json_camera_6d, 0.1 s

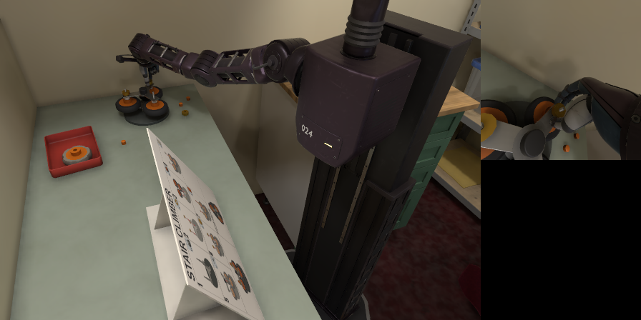R -346 -296 1318, -2 76 65, -10 -65 76, 25, tips 12 21 104, 20 57 105, 6 59 105, -8 33 51, -18 33 46. Base. Camera 746, 2 -76 -65
{"arm": {"position": [-0.346, -0.296, 1.318], "rotation": [-0.995, 0.045, -0.090, -0.098, -0.648, 0.755], "gripper": 0.025, "thumb": [0.012, 0.021, 0.104], "index": [0.020, 0.057, 0.105], "middle": [0.006, 0.059, 0.105], "ring": [-0.008, 0.033, 0.051], "little": [-0.018, 0.033, 0.046]}, "base": [0.000, 0.000, 0.000]}

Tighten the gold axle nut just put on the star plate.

{"arm": {"position": [-0.344, -0.297, 1.319], "rotation": [-0.890, 0.279, -0.361, -0.455, -0.586, 0.671], "gripper": 0.028, "thumb": [0.012, 0.019, 0.104], "index": [0.020, 0.059, 0.105], "middle": [0.005, 0.060, 0.105], "ring": [-0.008, 0.033, 0.052], "little": [-0.017, 0.033, 0.047]}, "base": [0.000, 0.000, 0.000]}
